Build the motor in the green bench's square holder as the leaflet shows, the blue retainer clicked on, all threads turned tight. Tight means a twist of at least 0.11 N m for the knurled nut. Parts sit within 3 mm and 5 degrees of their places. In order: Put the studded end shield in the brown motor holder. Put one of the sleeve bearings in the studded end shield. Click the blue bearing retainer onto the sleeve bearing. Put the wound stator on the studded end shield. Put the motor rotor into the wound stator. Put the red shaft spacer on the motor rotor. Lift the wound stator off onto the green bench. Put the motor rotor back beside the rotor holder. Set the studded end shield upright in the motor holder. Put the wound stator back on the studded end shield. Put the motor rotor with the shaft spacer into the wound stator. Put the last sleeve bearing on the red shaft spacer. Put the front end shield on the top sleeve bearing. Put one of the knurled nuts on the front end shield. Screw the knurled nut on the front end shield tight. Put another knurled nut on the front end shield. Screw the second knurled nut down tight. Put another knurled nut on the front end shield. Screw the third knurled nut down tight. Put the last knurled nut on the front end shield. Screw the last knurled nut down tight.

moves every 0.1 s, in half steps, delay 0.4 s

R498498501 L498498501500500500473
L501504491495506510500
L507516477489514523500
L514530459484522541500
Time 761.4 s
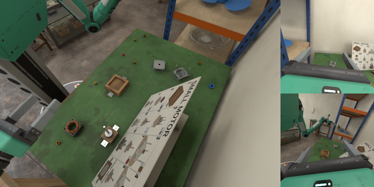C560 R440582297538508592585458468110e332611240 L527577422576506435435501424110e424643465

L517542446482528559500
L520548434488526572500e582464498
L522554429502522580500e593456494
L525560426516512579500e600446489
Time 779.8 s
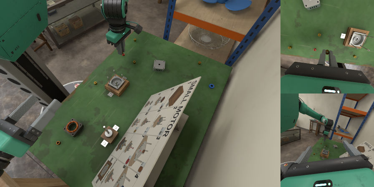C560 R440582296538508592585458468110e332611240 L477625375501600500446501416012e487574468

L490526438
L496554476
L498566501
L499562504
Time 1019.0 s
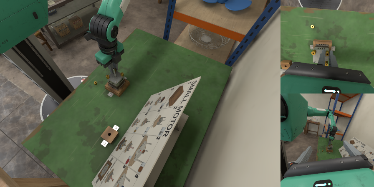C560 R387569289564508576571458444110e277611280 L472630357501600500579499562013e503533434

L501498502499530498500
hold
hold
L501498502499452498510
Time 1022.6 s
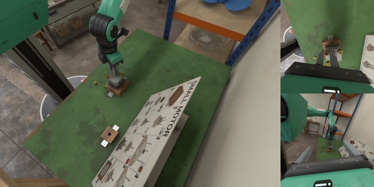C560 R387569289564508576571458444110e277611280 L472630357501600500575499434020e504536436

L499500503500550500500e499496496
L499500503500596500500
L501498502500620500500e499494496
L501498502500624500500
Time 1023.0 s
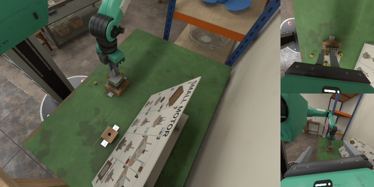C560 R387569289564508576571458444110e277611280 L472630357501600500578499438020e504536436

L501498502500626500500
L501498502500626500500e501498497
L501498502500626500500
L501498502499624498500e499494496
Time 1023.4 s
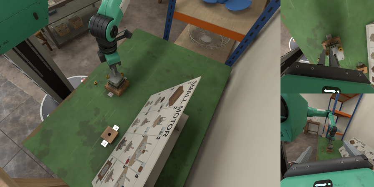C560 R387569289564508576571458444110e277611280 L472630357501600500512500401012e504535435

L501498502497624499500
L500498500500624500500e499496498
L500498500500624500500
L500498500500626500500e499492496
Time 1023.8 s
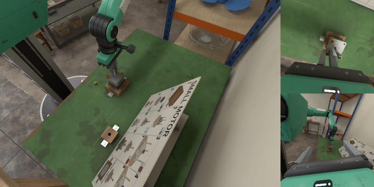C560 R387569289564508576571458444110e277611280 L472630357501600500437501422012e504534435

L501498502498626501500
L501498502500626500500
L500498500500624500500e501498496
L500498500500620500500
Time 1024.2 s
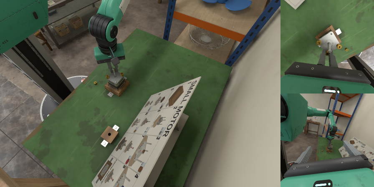C560 R387569289564508576571458444110e277611280 L472630357501600500401501511012e503534434

L500498500500598500500
L501498502500574500500e500500500
L501498502500560500500
L501498502500556500500
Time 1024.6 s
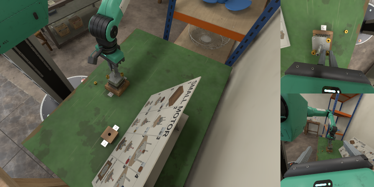C560 R387569289564508576571458444110e277611280 L472630357501600500437501578012e503533434

L501498502500556500500e499496496
L501498502500554500500
L498498501500542500500
L498498501500528500500
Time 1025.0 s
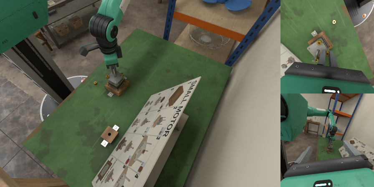C560 R387569289564508576571458444110e277611280 L472630357501600500486500599012e503534435

L498498501498522501500
L499498503500498500500
hold
hold
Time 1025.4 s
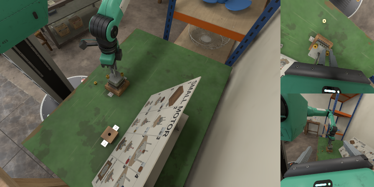C560 R387569289564508576571458444110e277611280 L472630357501600500519499598012e503533434

hold
hold
L501498502500534500500
L501498502500562500500
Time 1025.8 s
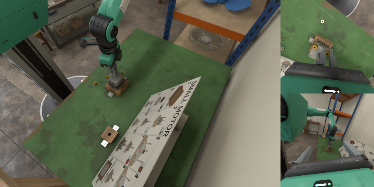C560 R387569289564508576571458444110e277611280 L472630357501600500520499598012e503533434

L499498503500550500500
L498498501500522500500e499492496
hold
hold
L499498503500500500510
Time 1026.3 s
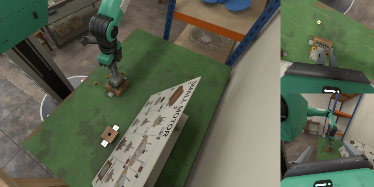C560 R387569289564508576571458444110e277611280 L472630358501600500545499589012e503534435

L499498503500500500508
hold
hold
L499500503
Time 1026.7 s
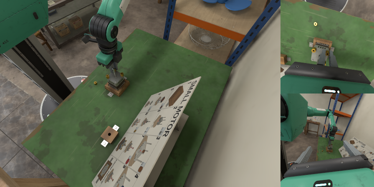C560 R387569289564508576571458444110e277611280 L472630358501600501549499587013e503533434

hold
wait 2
L499474503
L499446503
L499426503
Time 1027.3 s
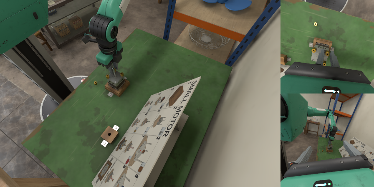C560 R387569289564508576571458444110e277611280 L472630357501600501549499587020e503533434

L499422503500498500500
L496430501500488500500
L489448499500474500500e491466505
L478480499500456500500e494478489
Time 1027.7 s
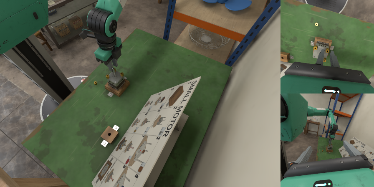C560 R387569289564508576571458444110e277611280 L472621358501600501549499587020e502528437

L469504496500440500514e498490475
L465520497500432500500e500500470
L467524496500430500500e500502470
L465526497498430501500e500506470
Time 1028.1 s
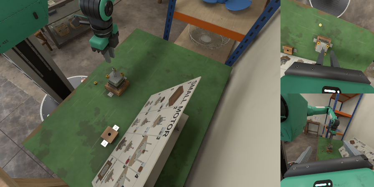C560 R387569289564508576571458444110e277611280 L470610357501600500532499595020e500522438

L468524498498430501500e498504469
L470524498499432498500
L470526498499432498500
L467526496500430500500
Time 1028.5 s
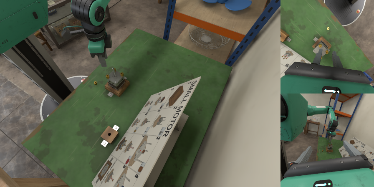C560 R387569289564508576571458444110e277611280 L463615356501600500483500599034e500522432

L470528498498430501500
L472530499498430501500e497514467
L474530498500430500500
L474530498500430500500
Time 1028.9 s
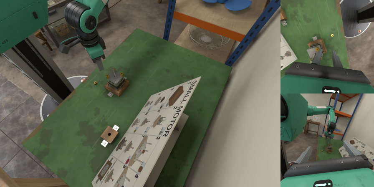C560 R387569289564508576571458444110e277611280 L456621355501600500438501578034e500523425

L474536498499436498500
L474552498497460499500
L474568498498484501500
L481562500
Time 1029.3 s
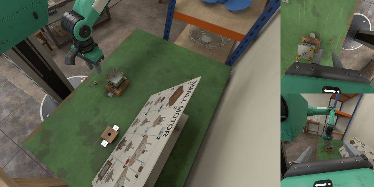C560 R387569289564508576571458444110e277611280 L451627354501600500408501539034e500527418

L492544501e499528477
L497522503e498510488
Le498504494
hold
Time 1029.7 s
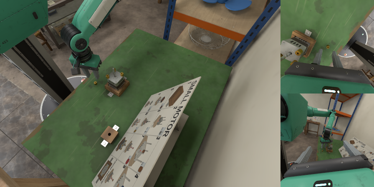C560 R387569289564508576571458444110e277611280 L446641353501600500402501521034e500536411

hold
hold
hold
hold
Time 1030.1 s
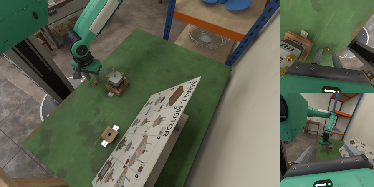C560 R387569289564508576571458444110e277611280 L446643353501600499402501521034e500537409

L501518504
L503536503
L501542504
L499530504
L499516503
hold
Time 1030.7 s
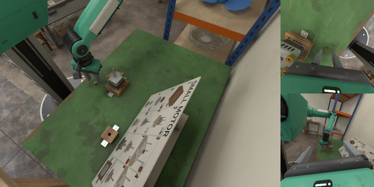C560 R387569289564508576571458444110e277611280 L446645354501600499402501521034e500540409

hold
L501498502500500500466
hold
hold
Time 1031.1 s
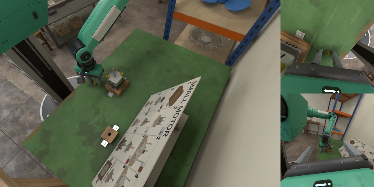C560 R387569289564508576571458444110e277611280 L446651354501600499402501521034e500544408

hold
hold
hold
L502476499
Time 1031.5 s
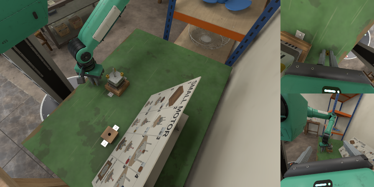C560 R387569289564508576571458444110e277611280 L446651354501600500402501521012e500544408

L506452492499498498500
L517434475500494500500
L529426461500488500500e494448506
L541418452500470500500e492448507
L549416452500448500500e494454515
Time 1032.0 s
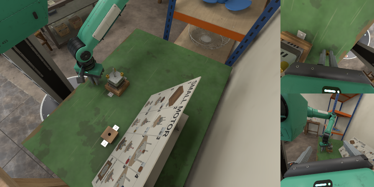C560 R387569289564508576571458444110e277611280 L447646353502600499402502521012e500540409

L557416464500420500500e496454525
L565416480498400501500
L573416496498390501500
L575426508500390500500
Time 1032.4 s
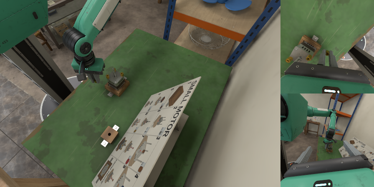C560 R387569289564508576571458444110e277611280 L455630343502600500400502499012e499530411

L559466512500390500500e498474530
L539512510500390500500e498488507
L519544506500390500500e499504485
L508556504500388500500e500514477
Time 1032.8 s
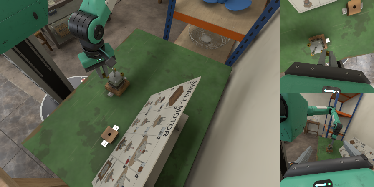C560 R387569289564508576571458444110e277611280 L469613341501600499428500431012e499521421

L499552504500388500500e497510473
L499540504500388500500
L499520503500388500500
L499506503500396500500
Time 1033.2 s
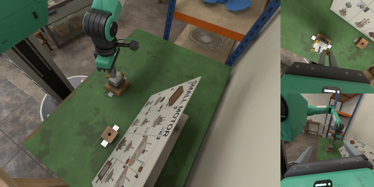C560 R387569289564508576571458444110e277611280 L475621342501600500509500400012e498521420

L499498503500434500500
L499498503500474500500
hold
hold
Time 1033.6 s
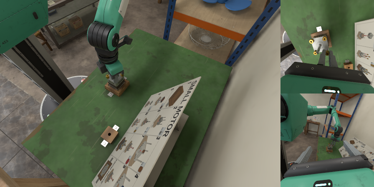C560 R387569289564508576571458444110e277611280 L475625342501600500570499429012e497520417

hold
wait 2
L499500503
L499504503
L501508504499500498500
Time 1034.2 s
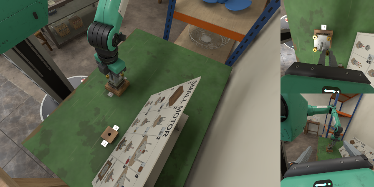C560 R387569289564508576571458444110e277611280 L475625342501600500578499437012e497520417

L501508504
L499508503
L499508503
L499508503
L501506502
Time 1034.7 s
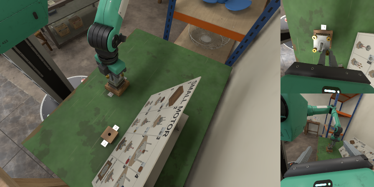C560 R387569289564508576571458444110e277611280 L475627342502600500578498437012e497520416

L499504503
L499502503
hold
hold
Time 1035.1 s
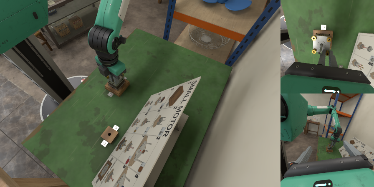C560 R387569289564508576571458444110e277611280 L475629342502600500578498437012e498522415

L499500503500550500500
L499500503500598500500e506514504
L499500503500622500500
L499500503500624500500
L499500503500624500500e506518506
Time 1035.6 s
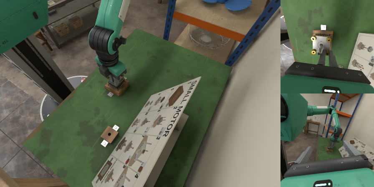C560 R387569289564508576571458444110e277611280 L475629342502600500570498428012e498522416

L499500503500624500500
L498500501500624500500
L500500500500624500500e503512503
L500500500500624500500
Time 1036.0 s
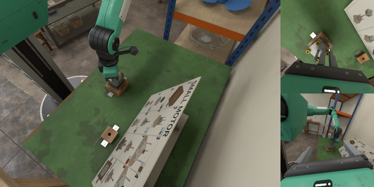C560 R387569289564508576571458444110e277611280 L475629342502600500478500402012e499525417

L498500501500624500500
L498500501500624500500e503510503
L498500501500624500500
L498500501500624500500
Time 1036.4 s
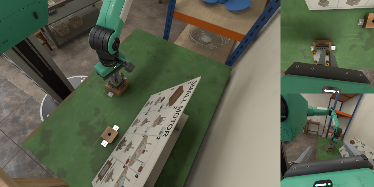C560 R387569289564508576571458444110e277611280 L475629342502600500416501446012e500528419

L498500501500624500500e504510505
L498500501500624500500
L498500501500624500500
L498500501500624500500e503512503
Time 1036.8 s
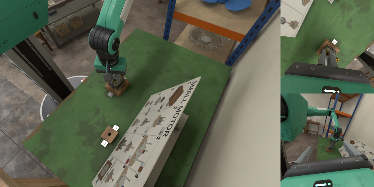C560 R387569289564508576571458444110e277611280 L475629342502600500409502542012e501530419

L498500501500624500500
L496500501500624500500e503508501
L497500503500624500500
L497498503500624500500e501504502
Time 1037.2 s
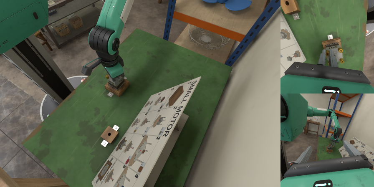C560 R387569289564508576571458444110e277611280 L475629342502600500465501594012e501532420

L497500503500626500500
L496498501502624499500
L497498503502624499500e501508497
L497500503502624499500
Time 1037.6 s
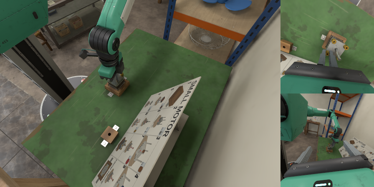C560 R387570289564508576571458444110e277611280 L475629342502600499550500586012e502533421

L499498503502616499500
L499498503502574499500e499500498
L499498503500530500500
hold
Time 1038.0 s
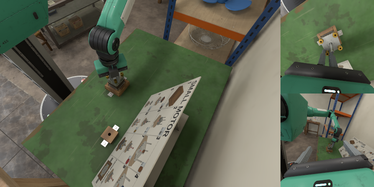C560 R387569289564508576571458444110e277611280 L475629342502600499600498504012e502535422

hold
L499498503500450500510
L499498503500400500508
L499498503500376500500e499492496
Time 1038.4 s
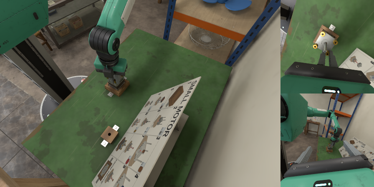C560 R387569289564508576571458444110e277611280 L475629342502600499598498481012e502535422

L501500502498374501500
L501500502498374501500
L499500504498376501500
L499498503500376500500e498492494
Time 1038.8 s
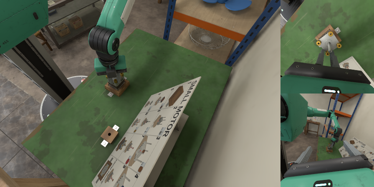C560 R387569289564508576571458444110e277611280 L475629342502600500593498537020e502534421

L499498503500374500500
L498498501498374501500
L499498503497376499500e499494496
L499498504498376501500
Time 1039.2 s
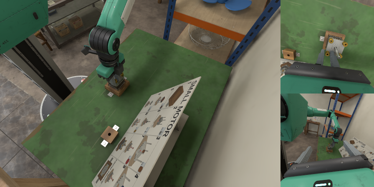C560 R387569289564508576571458444110e277611280 L475629342502600500529500596020e502533421

L499498503500376500500e496486493
L499500503500374500500
L500498500499374498500
L501498502498376501500
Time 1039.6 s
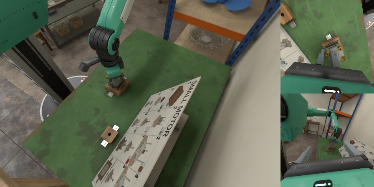C560 R387569289564508576571458444110e277611280 L475629342502600499444502583020e502532420

L499498504498376501500e499492496
L499498504498374501500
L499498503499374498500e495484491
L498500501500376500500
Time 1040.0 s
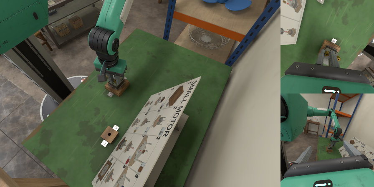C560 R387569289564508576571458444110e277611280 L475629342502600500400502507020e501530419

L498498501498376501500
L501498502498376501500e496486493
L501498504500376500500
L499498503500376500500
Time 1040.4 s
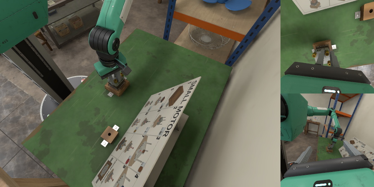C560 R387570289564508576571458444110e277611280 L475629342502600500432501426020e500528418

L499500503500390500480
L499498503500474500500
L499498503500566500500e503508501
L501498502500616500500
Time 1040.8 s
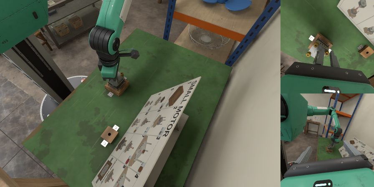C560 R387569289564508576571458444110e277611280 L475629342502600500525499403020e499525417

L501498502500624500500e504512505
L501498502500624500500
L500498500500626500500
L500498500500626500500e503510503
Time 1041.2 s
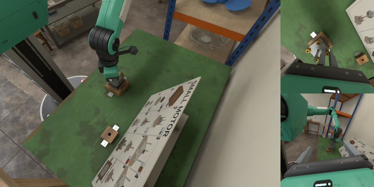C560 R387569289564508576571458444110e277611280 L475629342502600500493500400013e499526417

L500498500500624500500
L498498501499624498500
L498498501500626500500e504510505
L500498500500626500500
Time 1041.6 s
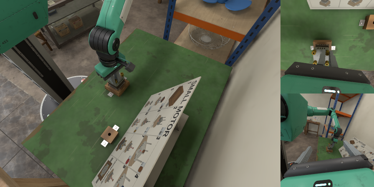C560 R387569289564508576571458444110e277611280 L475629342502600500417501444013e500528419

L498498501500624500500
L498498501500624500500e504510505
L498498501500624500500
L498498501500626500500
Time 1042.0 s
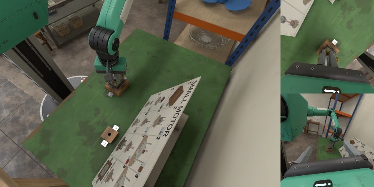C560 R387569289564508576571458444110e277611280 L475629342502600500408502540013e501530419

L496498501500626500500e503510501
L496498501500626500500
L496498501500624500500e500502500
L496498501500624500500
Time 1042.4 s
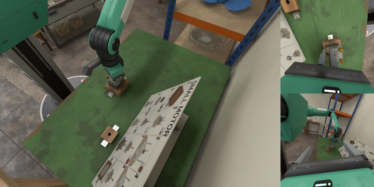C560 R387569289564508576571458444110e277611280 L475629342502600500463501593013e502532421

L496498501502626499500
L497498503502626499500e502508499
L497498503502624499500
L499498503502624499500
